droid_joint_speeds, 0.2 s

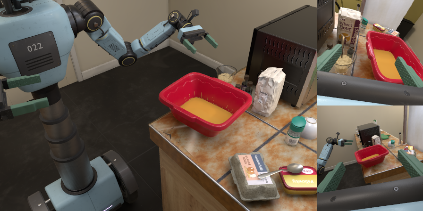R joints 37 35 -15 124 -78 60 -25, 397 -78 363, 18 98 -8, 98 -18 3, 110. L joints -18 29 71 109 -90 75 -38, 295 605 203, 96 -11 -27, -9 -99 11, 110. Torso joints 322. Camera 983 -159 716, -63 46 -63, 62 78 -4

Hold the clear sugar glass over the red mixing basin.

[0.00, 0.00, 0.00, 0.00, 0.00, 0.00, 0.00, 0.00, -0.05, -0.22, -0.02, -0.19, -0.36, -0.30, -0.35, 0.00, 0.000]
